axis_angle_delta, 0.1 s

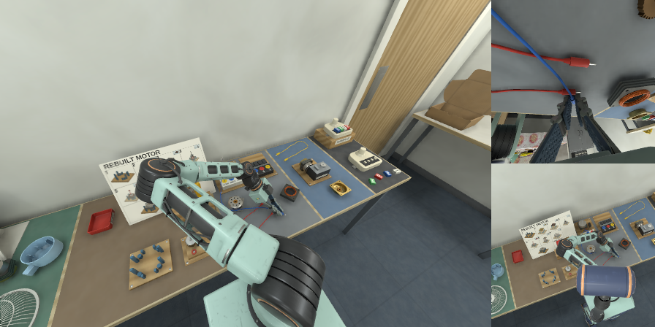R 320 -220 23, -44 -45 -77, 72 -70 0, 10. Base. Camera -6 101 759, 65 -30 -70, -41 -91 0

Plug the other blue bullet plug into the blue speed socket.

position: -0.1 0.0 -0.1; rotation: 0.90 0.42 0.10 0.3; gripper: 0.0
